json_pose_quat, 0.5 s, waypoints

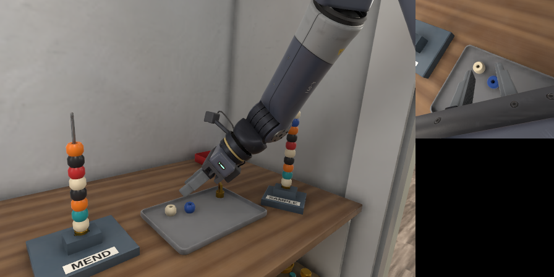R 569 -7 70, 49 51 -71, 72 -69 0, 35. Base. Camera 104 268 314, 80 -55 -24, -56 -83 4
{"arm": {"position": [0.569, -0.007, 0.070], "rotation": [0.151, -0.849, -0.362, -0.353], "gripper": 0.035}, "base": [0.000, 0.000, 0.000]}

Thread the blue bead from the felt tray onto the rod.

{"arm": {"position": [0.571, -0.014, 0.047], "rotation": [0.148, -0.849, -0.362, -0.356]}}
